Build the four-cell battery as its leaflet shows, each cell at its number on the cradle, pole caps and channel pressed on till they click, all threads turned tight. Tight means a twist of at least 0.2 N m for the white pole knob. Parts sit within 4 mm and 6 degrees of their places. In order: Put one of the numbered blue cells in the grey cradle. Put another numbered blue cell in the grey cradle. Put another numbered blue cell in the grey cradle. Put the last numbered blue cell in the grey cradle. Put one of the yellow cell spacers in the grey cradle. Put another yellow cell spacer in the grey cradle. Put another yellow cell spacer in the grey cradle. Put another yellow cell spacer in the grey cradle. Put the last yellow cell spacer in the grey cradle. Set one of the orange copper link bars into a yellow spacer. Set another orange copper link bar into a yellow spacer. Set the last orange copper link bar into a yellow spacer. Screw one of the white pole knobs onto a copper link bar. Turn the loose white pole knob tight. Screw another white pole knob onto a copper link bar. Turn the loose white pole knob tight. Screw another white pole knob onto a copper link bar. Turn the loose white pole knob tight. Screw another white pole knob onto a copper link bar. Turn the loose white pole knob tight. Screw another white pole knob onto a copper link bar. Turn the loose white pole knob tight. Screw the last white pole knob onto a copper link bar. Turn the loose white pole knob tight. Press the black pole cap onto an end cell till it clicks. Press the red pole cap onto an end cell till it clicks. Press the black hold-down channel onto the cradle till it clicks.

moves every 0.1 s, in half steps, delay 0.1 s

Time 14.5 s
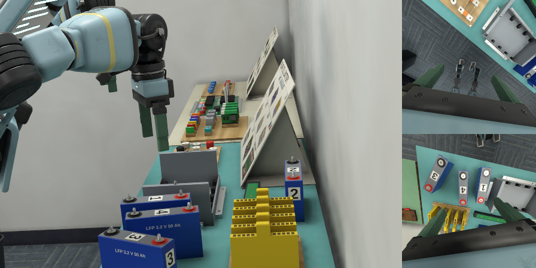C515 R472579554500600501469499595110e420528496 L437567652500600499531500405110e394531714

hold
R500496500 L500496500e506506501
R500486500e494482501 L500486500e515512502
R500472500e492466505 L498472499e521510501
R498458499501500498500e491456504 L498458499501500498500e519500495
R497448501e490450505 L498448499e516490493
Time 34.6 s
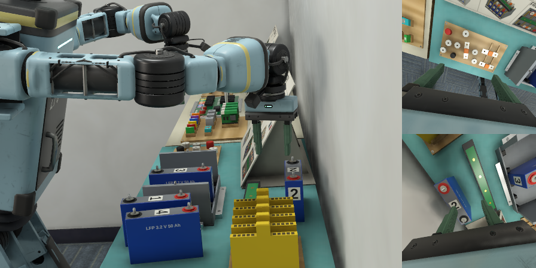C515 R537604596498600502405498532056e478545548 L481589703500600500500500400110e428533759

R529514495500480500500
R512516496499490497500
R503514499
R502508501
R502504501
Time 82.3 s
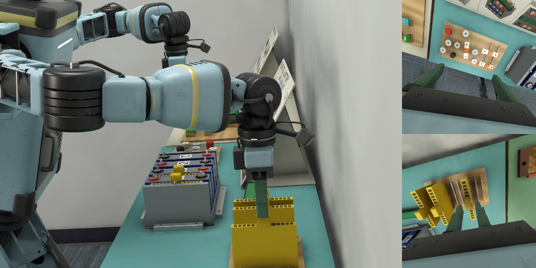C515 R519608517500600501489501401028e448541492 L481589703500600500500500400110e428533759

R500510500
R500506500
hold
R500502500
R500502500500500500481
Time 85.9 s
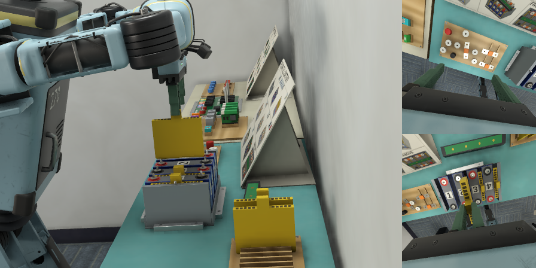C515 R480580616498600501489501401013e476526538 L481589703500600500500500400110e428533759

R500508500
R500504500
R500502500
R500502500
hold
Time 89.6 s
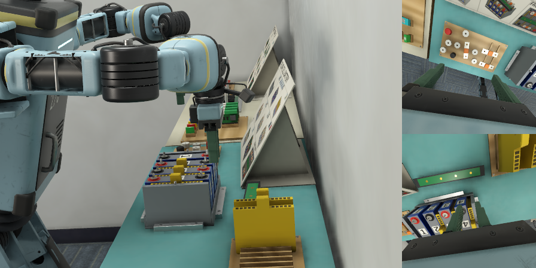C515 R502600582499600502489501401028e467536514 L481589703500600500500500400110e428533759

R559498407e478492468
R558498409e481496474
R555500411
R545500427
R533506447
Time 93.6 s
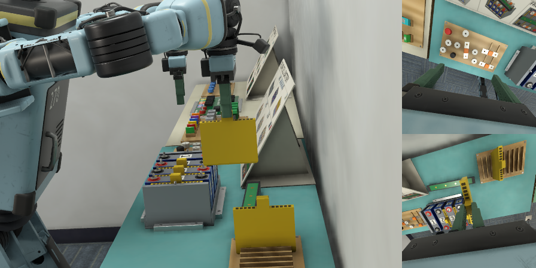C515 R508574578500600501488501401013e465524512 L481589703500600500500500400110e428533759

R453490596e526482556
R452496597e526486561
R450498596
R451502594
R453502596
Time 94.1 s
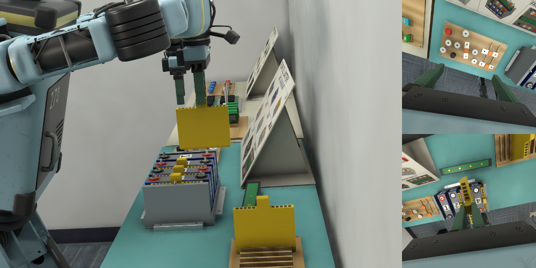C515 R495572604499600501488501401013e472520528 L481589703500600500500500400110e428533759

R454504594e519492580
R453514591e516494578
R460524581e512504573
R474536554e509516550
R486538527e505518522
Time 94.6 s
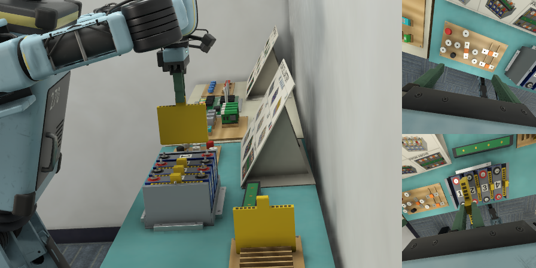C515 R483575627499600501489501401013e477519549 L481589703500600500500500400110e428533759

R496534507
R500518500
R500512500
R500508500
hold
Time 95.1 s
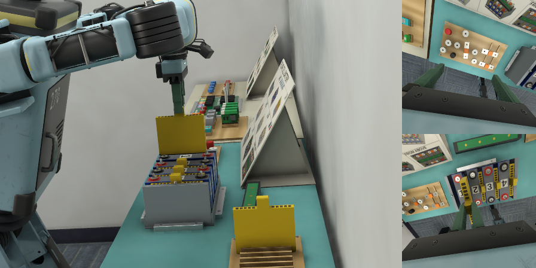C515 R482582629499600502488501401013e477523552 L481589703500600500500500400110e428533759

hold
R500500500
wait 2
R502510501
R502520501
R502526501
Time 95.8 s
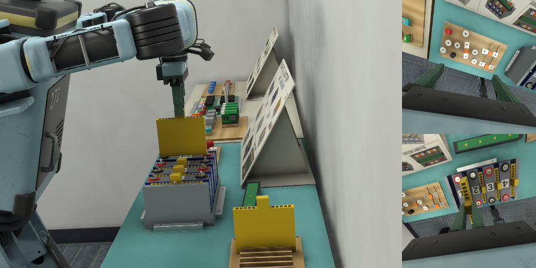C515 R482584629499600502488501401013e478524552 L481589703500600500500500400110e428533759

R500528500
R500542500
R501554498
R500564500e502530504
R501566498e502530504
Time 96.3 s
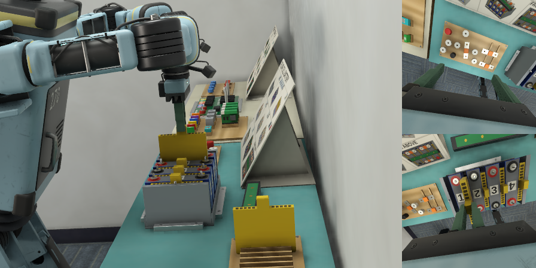C515 R482595629499600501488501401013e478530552 L481589703500600500500500400110e428533759

R500562500e501532506
R500556500e500530504
R502540501
R500528500
R500514500
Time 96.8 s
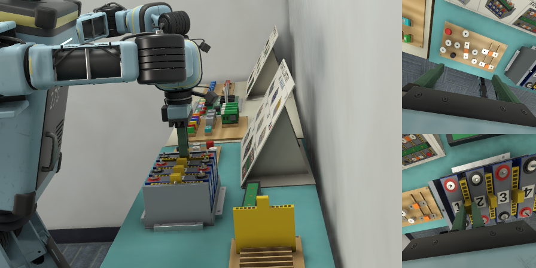C515 R482610629499600501488501401013e478537554 L481589703500600500500500400110e428533759

hold
hold
R500498500500498500511
hold
R500498500500500500500
R500494500
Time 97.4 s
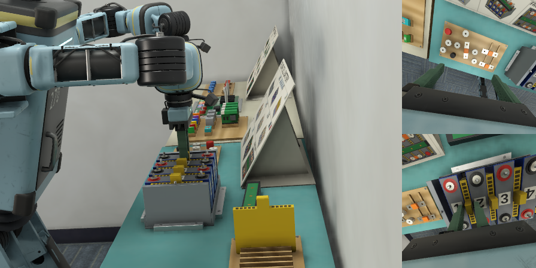C515 R482611629499600501489501401024e478538554 L481589703500600500500500400110e428533759

R500474496
R505456484
R518454455
R533466424
R541482408
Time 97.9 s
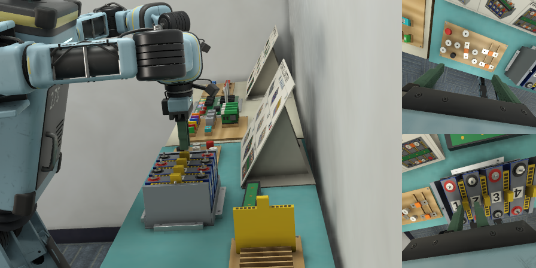C515 R484603625499600501489501401024e478534549 L481589703500600500500500400110e428533759

R542494401500500500504e481488413
R542498401
R542498401
R544498402
R545498401
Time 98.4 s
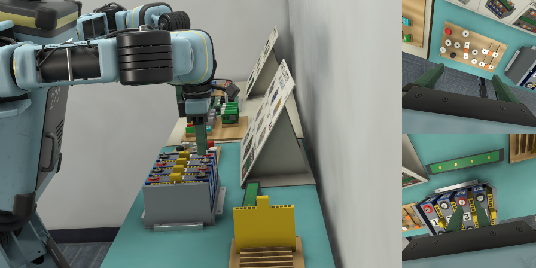C515 R495601599499600502489502401028e473532526 L481589703500600500500500400110e428533759

R543498400e466496437
R542498401e466494444
R544498402e468498450
R542500401e469502455
R542498401e470502461
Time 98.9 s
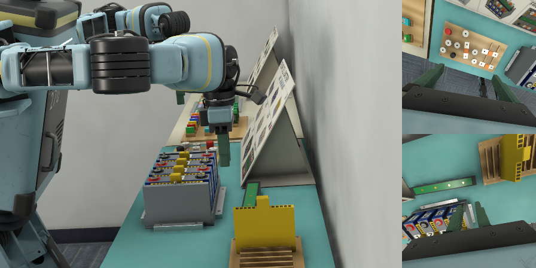C515 R507600572500600502489502401028e464532509 L481589703500600500500500400110e428533759

R542496401500498500500e473500467
R541498403
R539500409
R532504428
R523508448
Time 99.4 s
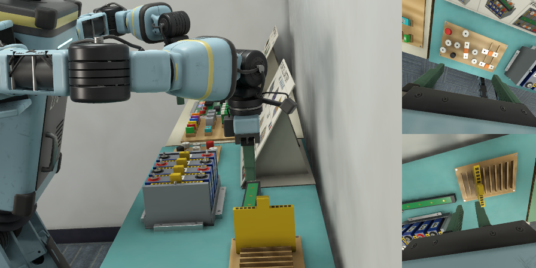C515 R518600546500600502490502401028e457533501 L481589703500600500500500400110e428533759

R512512472
R506514490
R501512498
R500508500
hold
